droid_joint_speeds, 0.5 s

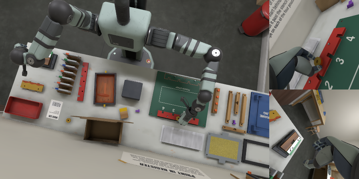R joints 160 -4 -22 100 64 -56 15, 328 -450 267, -36 5 -93, -17 -98 1, 52, tips 13 7 104, 17 72 106, 3 72 106, -10 72 102. L joints 149 82 29 95 50 -10 -93, 477 459 36, 0 0 -100, -95 30 1, 10, tips 14 -24 103, 12 -56 105, 6 -38 53, -8 -36 46. Torso joints 635. Base. Camera 527 168 1097, -16 -3 -99, -23 97 1

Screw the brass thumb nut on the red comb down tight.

[0.04, 0.01, 0.00, 0.04, 0.00, 0.02, 0.00, 0.35, 0.000, 0.000, 0.000, 0.000, 0.000, 0.000, 0.000, 0.000, 0.000, 0.000, 0.000, 0.000, 0.04, 0.04, 0.01, 0.03, 0.05, 0.03, -0.01, 1.00, 0.013, 0.003, 0.010, 0.003, 0.002, 0.003, 0.000, 0.000, 0.000, 0.000, 0.000, 0.000, 0.000, 0.001, 0.000, -0.005]
